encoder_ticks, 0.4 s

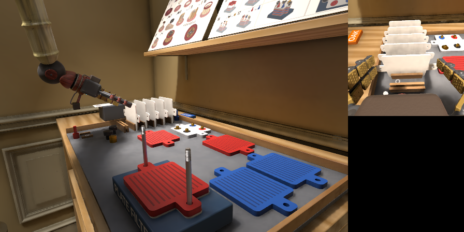R joints -66 54 30 81 66 -53 -16, 497 548 116, 86 13 -50, 15 -99 1, 132. Torso joints 426. Camera 350 -313 252, 38 90 -23, 92 -39 -4
1299,2665,2393,2964,2797,1446,1867,132,426

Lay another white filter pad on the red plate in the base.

1318,2692,2386,2934,2781,1455,1859,132,426
